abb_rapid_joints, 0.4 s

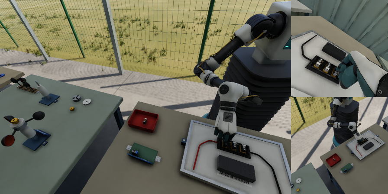R joints 1 42 117 21 -67 42, 481 -397 860, 19 7 -98, 93 -34 15, 0, tips 21 44 80, 17 50 125, 6 44 75, -10 41 66, -22 39 60. Torso joints 301. Base. Camera 813 -701 1442, -73 -9 -68, -6 100 -7
MoveAbsJ [0.9,42.3,116.8,21.0,-66.5,42.1], vmax, fine, tool0;
g_MoveTo 0.0;
Set_thumb [20.8,44.1,80.4];
Set_index [16.9,49.7,125.1];
Set_middle [6.0,43.6,74.6];
Set_ring [-10.0,40.6,66.2];
Set_little [-22.0,39.0,59.8];
Set_torso [301.3];
Set_base [0.0,0.0,0.0];

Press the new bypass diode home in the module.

MoveAbsJ [1.1,39.5,114.4,20.9,-66.9,39.9], vmax, fine, tool0;
Set_thumb [21.4,44.3,80.4];
Set_index [17.9,46.8,124.2];
Set_middle [6.0,43.4,74.8];
Set_ring [-9.7,40.0,66.2];
Set_little [-21.8,38.7,59.9];
Set_torso [300.4];
